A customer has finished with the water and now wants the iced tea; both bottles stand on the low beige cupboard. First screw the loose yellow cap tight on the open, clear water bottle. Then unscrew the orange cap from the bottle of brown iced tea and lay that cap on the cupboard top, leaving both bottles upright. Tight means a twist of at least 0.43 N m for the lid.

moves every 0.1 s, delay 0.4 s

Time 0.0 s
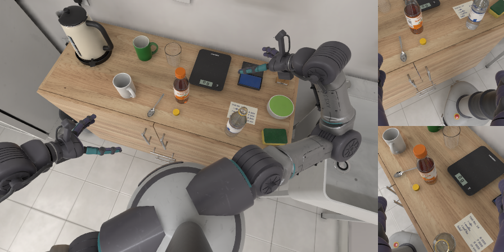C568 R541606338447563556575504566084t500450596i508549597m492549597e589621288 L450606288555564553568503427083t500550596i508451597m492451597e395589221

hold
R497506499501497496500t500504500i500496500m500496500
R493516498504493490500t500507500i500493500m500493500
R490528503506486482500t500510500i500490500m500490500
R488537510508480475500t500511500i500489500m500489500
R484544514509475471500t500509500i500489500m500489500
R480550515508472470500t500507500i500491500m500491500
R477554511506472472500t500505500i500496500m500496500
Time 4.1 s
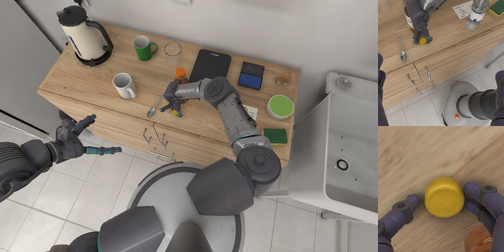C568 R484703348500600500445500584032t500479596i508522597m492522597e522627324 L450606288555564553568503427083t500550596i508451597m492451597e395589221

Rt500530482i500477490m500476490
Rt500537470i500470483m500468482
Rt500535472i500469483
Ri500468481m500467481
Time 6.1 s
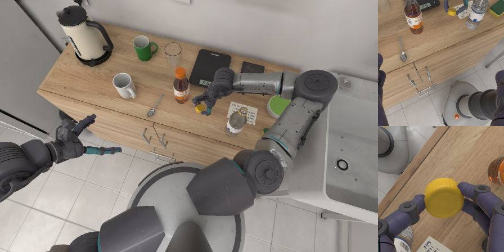C568 R511660330464593498458486590023t500484594i508518597m492518597e573605313 L450606288555564553568503427083t500550596i508451597m492451597e395589221

R544481497500504481500
R535485498500504485500
R524489499500503490500
R513494500500501494500
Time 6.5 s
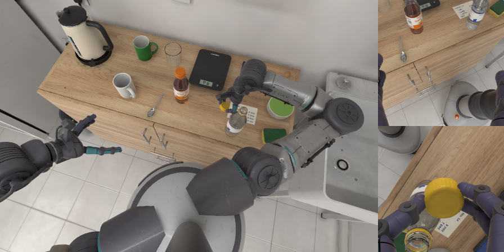C568 R533646326484599499462494592023t500484594i508518597m492518597e586612296 L450606288555564553568503427083t500550596i508451597m492451597e395589221

hold
hold
hold
R500509500 L500503505501500499500
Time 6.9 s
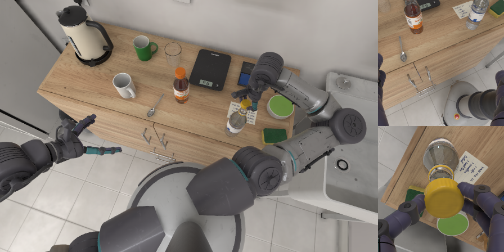C568 R545641325499600500465500594023t500484594i508518597m492518597e588614293 L450606288555564553568503427083t500550596i508451597m492451597e395589221

R500518501 L501506510501500498500
R500520502 L502510515502501497500
R500519501 L503513518503501496500
R500515501t500534475i500468480 L504518519503501496500
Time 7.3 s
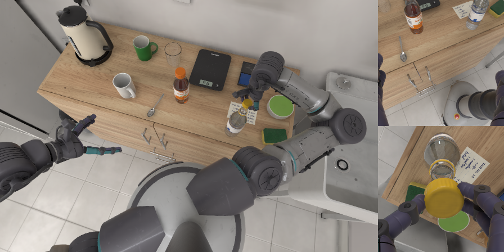C568 R545642325500600499465501594023t500484594i508518597m492518597e588614293 L450607289555563554568503427083t500550596i508451597m492451597e395589221

R500510500 L507523520503501495500
R500506498 L510527519503501494500
R500506497500504500500 L512530516504501494500
R500506498500522500500 L515532513504501494500
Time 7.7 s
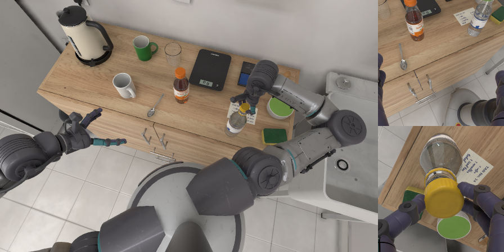C568 R545650326500600499465501594023t500484594i508518597m492518597e588615292 L451611296559559555567502426083t500550596i508451597m492451597e394590225

R500506499500542500500 L517533510504501494500
R500506500500550501500t500534473i500468483m500468482 L520531507504502493500e511485530
R500506501500551500500 L519529505504502493500e521474537
R500505501500552500500 L515529510504501494500e519489538
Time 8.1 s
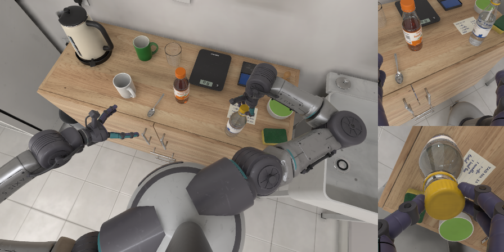C568 R545651325500600500478500598022t500485594i508518596m492519597e588615292 L456625304565550557566500425083t500550596i508451597m492451597e394593237

R501505501500553500500 L513530515505500494500
R501505500501555500500t500532475i500467481m500466481 L513531517505501493500
R500504500501555499500 L514531517504501493500
R500502500500555500500 L516531515505499493500
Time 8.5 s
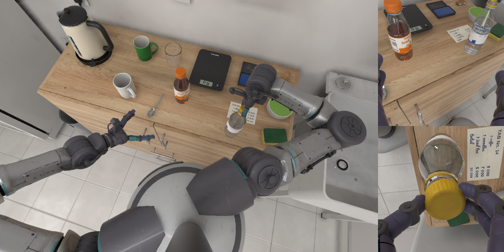C568 R544652325500600499550501587022t500486593i508519597m492519597e588615292 L464639307571540558564498423083t500550596i508451597m492451597e401588252

R500502500500554501500 L518530514507496494500
R501502500500554501500 L520530512508491494500
R500502500500555501500 L520530510508488494500
R500502500500555501500 L520529509508487494500
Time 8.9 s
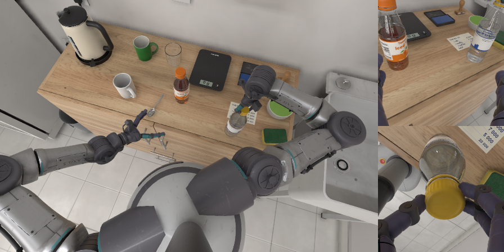C568 R545653325500600501597500524023t500485594i508518596m492519596e588616291 L470652314575528560563496422083t500550596i508451597m492451597e406602264

R500502500500554501500 L520527508508487495500
R501502500500554501500t500534473i500468482m500468482 L518523507508489496500
R501502499500555501500 L515520506506491496500
R500502499500555501500 L511515504505493497500
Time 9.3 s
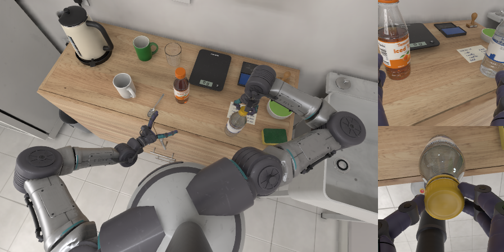C568 R545653325500600501585500447023t500485594i508518596m492518596e588616292 L479665319567513573574499433083t500550596i508451597m492451597e414620272

R500502500500555500500 L508511503503495498500
R500502500500555500500 L505507502502497499500
R500502500500553500500e501496500
R501502500501536500500
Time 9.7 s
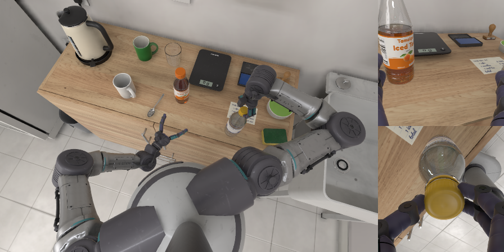C568 R545653325500600500521500402023t500485594i508518596m492518596e588616291 L485673321556502583583500444083t500550596i508451597m492451597e423634273

R500502500501515500500
R500502500
R500502500500501500500
hold
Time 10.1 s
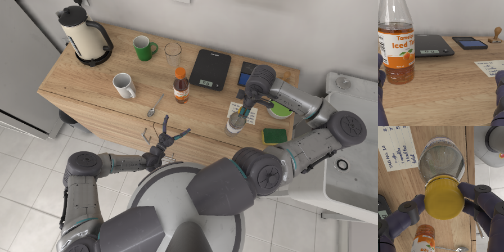C568 R545653325500600500457500410023t500485594i508518596m492518596e588615292 L487675322554500584584500446083t500550596i508451597m492451597e426637273

R500501500
R500499500
R497494501501499500500
R492488503501497500500
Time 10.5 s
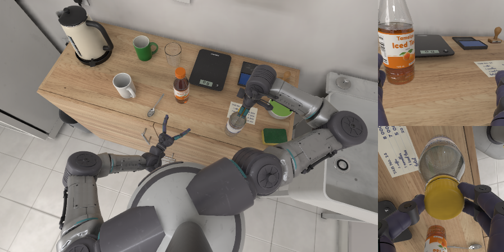C568 R545653325500600500451500413023t500485594i508518596m492518596e588615291 L487675322554500584584500446083t500550596i508451597m492451597e425636273

R479489507500492500500
R463494511500486500500
R454497514500483500500
R451498515501482500500
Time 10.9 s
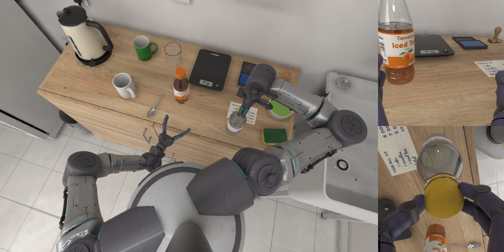C568 R543651326500600500452500412023t500485594i508518596m492518596e588614293 L486675322554500584584500446083t500550596i508451597m492451597e425636273

R450499515501481500500
R450498515500481500500
R452498514500482500500
R455499513500483500500
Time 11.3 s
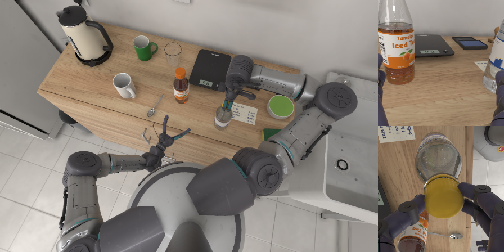C569 R525649332500600500474500403023t500485594i508518596m492518596e576603310 L487675322554500584584500446083t500550596i508451597m492451597e425636272

R465501510500487501500
R477504507500491501500
R489506503
R497506501501499500500
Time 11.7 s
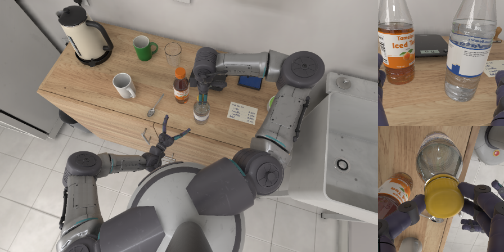C568 R505650338501600500501500400023t500485594i508518596m492518596e556597322 L487675322554500584584500446083t500550596i508451597m492451597e425636272

R501504500
Rm500468484
hold
hold
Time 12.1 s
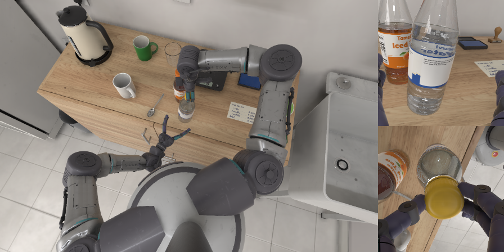C568 R498652340500600500509500400023t500485594i508518596m492518596e550597324 L487675322554500584584500446083t500550596i508451597m492451597e425636273

R498501503 L504500508500496500500
R496501506 L508499518500492500500
R495501508 L512499526500490499500
R496501508 L514500529500489500500
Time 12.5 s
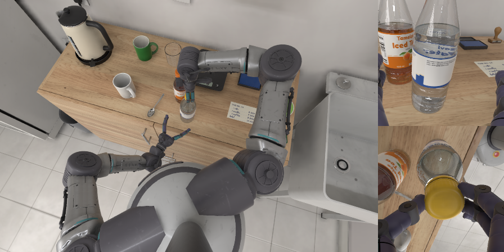C568 R498652341500600500509501400023t500485594i508518596m492519596e550597325 L487675322554500584584500446083t500550596i508451597m492451597e425636273

L513500528500492500500
R499500501 L511499525500496500500
L510499524
L509500524
